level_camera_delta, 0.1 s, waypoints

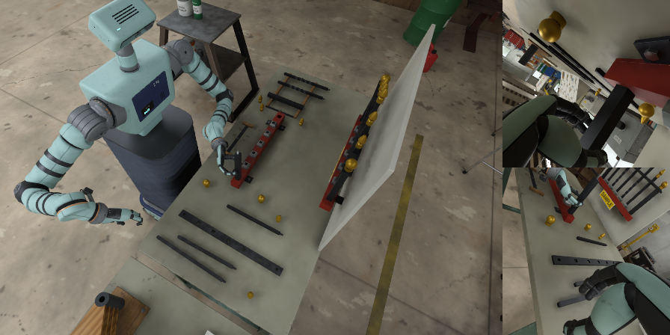R -385 874 334, 0 100 0, 99 0 11, 39, tips 12 14 105, 20 65 106, 6 65 105. L -26 900 582, 87 -3 -49, 48 -20 85, 32, tips 13 -17 104, 20 -61 106, 6 -62 105. Base. Camera 1015, 3 84 54, 100 -4 0

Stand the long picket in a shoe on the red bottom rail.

R514506494500500500501t500499500m500500500 L484501513499500501499t500500500m500501500 B500499500
